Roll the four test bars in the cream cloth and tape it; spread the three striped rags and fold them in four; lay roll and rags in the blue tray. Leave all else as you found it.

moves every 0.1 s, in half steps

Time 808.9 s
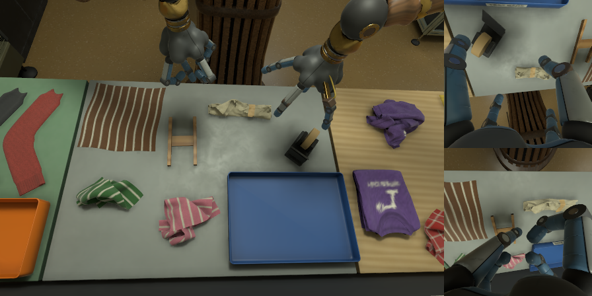C568 R489654370514599491570483431015t500500679i534500632m500534632r466500632e391611425 L568651353486599500430490429145t500585686i620500674m500421687r380500676e670537372

Lt500525492r510500503
hold
Lt500504499m500495498
hold
Rt500487505i503500511m500503511r497500511
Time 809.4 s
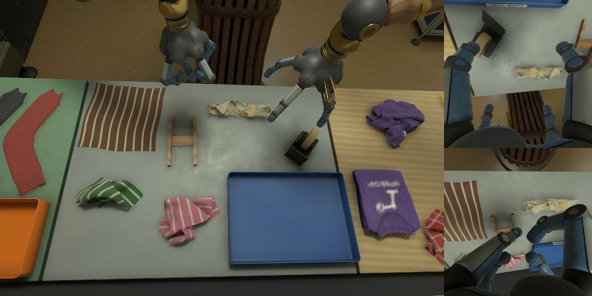C568 R489654370514599491570483431015t500500679i534500632m500534632r466500632e391611425 L568650353486599500430490429195t500610679i610500679m500391679r390500679e670537372

Rt500452513i521500535m500521535r479500535
Rt500424509i552500545m500552545r448500545
Rt500416496i565500532m500565532r435500532
Rt500437488
Rt500466489i523500500
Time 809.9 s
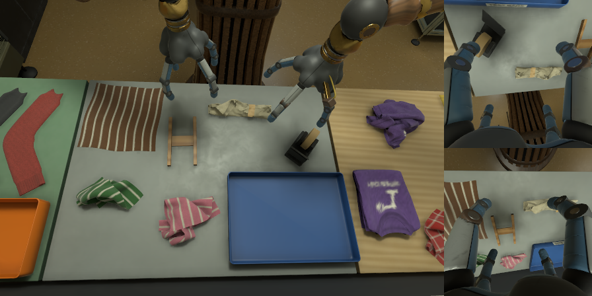C568 R489654370514599491570483431175t500403684i599500681m500598680r402500680e391611425 L568650353486599500430490429195t500610679i610500679m500391679r390500679e670537372

Ri511500498m500511498r489500498
Rr493500499
Rt500502500i501500499m500501499r500500499 Lt500498500i499500500m500501500r502500500
R503500508501500503500t500515500i492500500m500492500r508500500e501496487 L494498498501500498500t500493500i493500500m500506500r507500500
R509500515503500503500t500516500i488500500m500488500r512500500e500488474 L488500493500500496500t500488500i488500500m500511500r512500500
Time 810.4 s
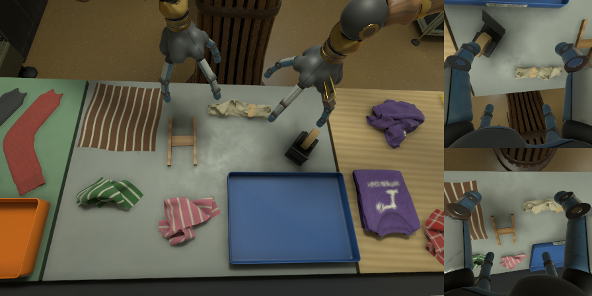C568 R489654371514599491570484431189t500396680i605500679m500605679r396500679e391611424 L567650353487599500430491429194t500607679i607500679m500393679r393500679e669537372

R515502521502500505500t500511499i488500500m500488500r512500500e497480460 L479502487500500496500t500489500i488500500m500511500r512500500
R519504527504500506500t500504500i489500500m500489500r511500500e505486457 L472502484500500494500t500492500i489500500m500510500r512500500
R523504533506500507500t500503500i489500500m500488500r511500500e512490451 L467502480499500491500t500495500i489500500m500510500r512500500
R526504537505500509500t500504500i488500500m500488500r512500500e515484439 L464502478499500491500t500495500i489500500m500510500r512500500
R528506537505500509500t500506500i489500500m500488500r512500500e516476429 L462504476499500491500t500494500i489500500m500510500r512500500
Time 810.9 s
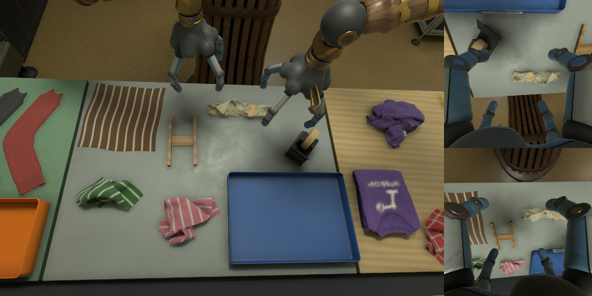C568 R494655377508600495571490430158t500409679i588500679m500587679r412500679e392607412 L561651348493600500430495429165t500594679i590500679m500409679r411500679e658537362

R532506537505500509500t500507500i488500500m500488500r512500500e522476425 L461504475499500491500t500493500i489500500m500511500r512500500
R531506535505500509500t500508500i488500500m500488500r512500500e528478427 L461504475499500493500t500492500i488500500m500511500r512500500
R530506532506500507500t500509500i488500500m500488500r512500500e532478429 L461506475499500493500t500491500i488500500m500511500r512500500
R531508530505500504500t500509500i488500500m500488500r512500500e529476434 L460508477t500491500i488500500m500511500r512500500
R532508526t500509500i488500500m500488500r512500500e529476441 L457510478t500491500i488500500m500511500r512500500
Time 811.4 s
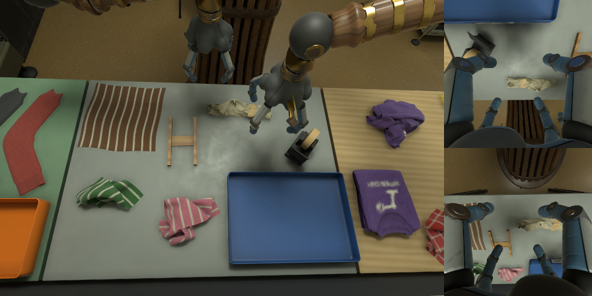C568 R503658387500600499571499429125t500422679i568500679m500567679r433500679e400601392 L549653340500600500430500429133t500580679i571500679m500427679r431500679e642539353

R535510525t500509500i488500500m500488500r512500500e531490457 L454512475t500491500i488500500m500512500r512500500
R539512527t500511500i488500500m500488500r512500500 L451516473t500491500i488500500m500512500r512500500
R541512528t500512500i488500500m500488500r512500500 L449520472t500489500i488500500m500512500r512500500
R541512526t500512500i487500500m500488500r512500500e543514475 L446522473t500488500i488500500m500513500r512500500
R542512524t500513500i487500500m500488500r512500500e545494458 L447522471t500488500i487500500m500513500r512500500
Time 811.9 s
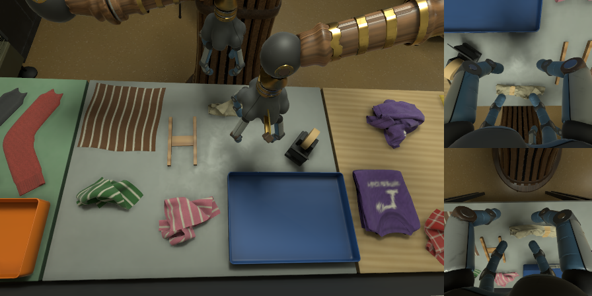C568 R513661394500600500571499430089t500440679i550500679m500549679r451500679e411603383 L535659332500600500430501429099t500564679i553500679m500445679r449500679e629546347

R540514523t500513500i487500500m500488500r513500500e544496462 L451522473t500487500i487500500m500513500r512500500
R537512520t500513500i494500500m500494500r506500500 L454522476t500487500i488500500m500513500r507500500
R534510518t500513500i495500500m500495500r505500500 L458520481t500487500i494500500m500507500r506500500
R526508515t500502499i496500499m500496499r504500499 L466516484t500487500i496500500m500506500r504500500e460514492
R521506513t500507497i486500495m500486495r514500495 L473510487t500496499i493500498m500507498r507500498
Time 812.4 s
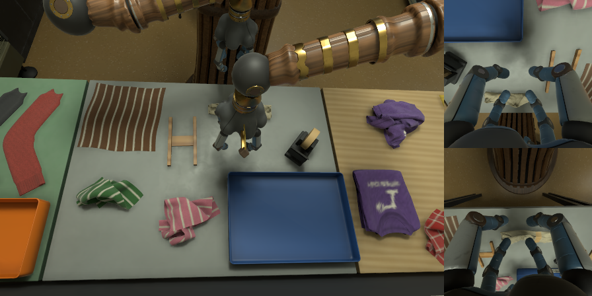C568 R522664398500600500571500430059t500458679i537500679m500537679r463500679e422606377 L523665325501600500430501429063t500543679i538500679m500461680r462500679e615551344

R514502508t500505500i499500500m500499500r501500500 L483506493t500498500i499500500m500502500r501500500
Rt500507498i493500497m500493497r507500497 Lt500498500i499500500m500502500r501500500
Rt500498501i506500502m500506502r494500502 Lt500489497i489500496m500511496r511500496
R501500503t500500501 L501498503500500500500t500497500i501500500m500499500r499500500
Lt500499501
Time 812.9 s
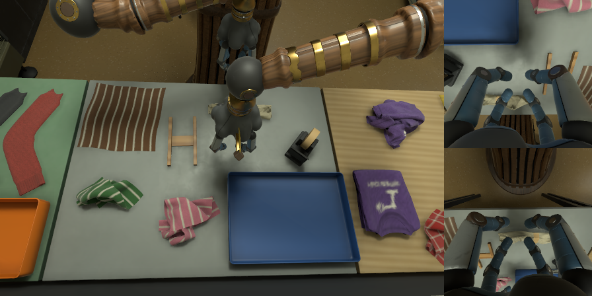C568 R524665399501600500571499430053t500462678i534500678m500534678r466500678e423607377 L521666324500600500430500429045t500534678i530500677m500469677r470500677e613552344

Lt500502501m500494502
B500497500
B500491500
B500482501
B500473500
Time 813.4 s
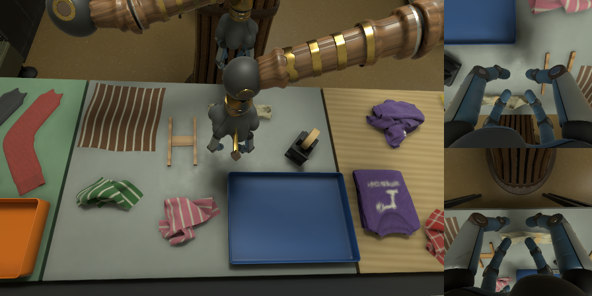C568 R521665399500600500571500430053t500463679i536500679m500536678r464500678e420607377 L518666324500600500430500429053t500536679i536500679m500464679r463500678e609552344

B500464500
B500457500
B500451500
B500446500
B500441500
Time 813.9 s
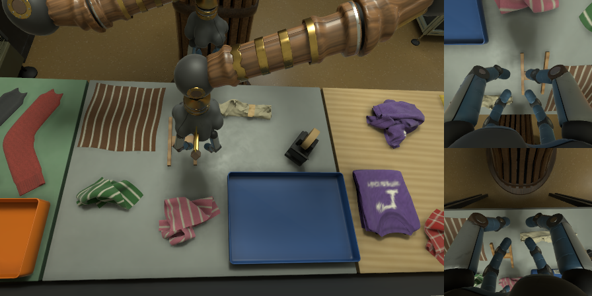C568 R496665399500600500571499430053t500463679i536500679m500536678r464500678e395607377 L493666324500600500430500429053t500536679i536500679m500464679r463500678e585552344

B500438500
B500437500
B500437500
B500437500
B500439500
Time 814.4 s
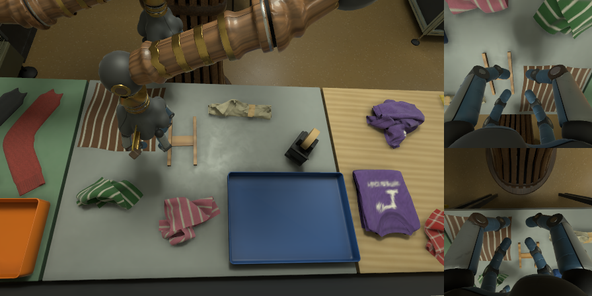C568 R462665398501600500571499430053t500463679i536500679m500536678r464500678e361607377 L458666324501600500430500429053t500536679i536500679m500464679r463500678e551552343

B500442500
B500447500
B500453500
B500459500
B500466500
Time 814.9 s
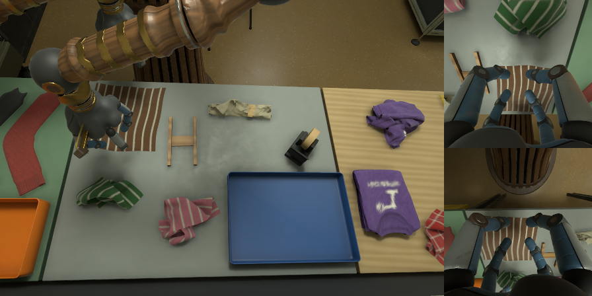C568 R434665398501600500571499430053t500463679i536500679m500536678r464500678e334607376 L431666323501600500430501429053t500536679i536500679m500464679r463500678e523552343

B500474500
B500483500
B500492500
hold
hold
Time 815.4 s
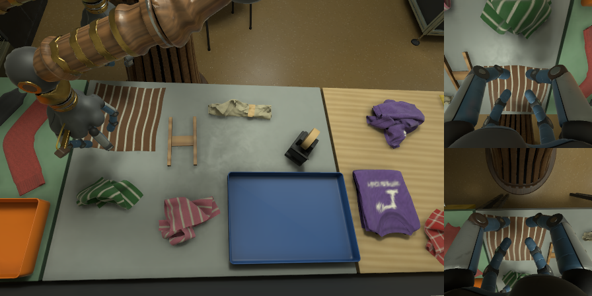C568 R426665398501600500571499430053t500463679i536500679m500536678r464500678e326607376 L423666323501600500430500429053t500536679i536500679m500464679r463500678e515552343

R500520500 L500520500
R496544498500502500500 L494542498500502500500
R493560495 L494560498498504499500
R495568496501504498500 L495566496e479542504
R497572497503504499500 L497570497498504499500e476542505
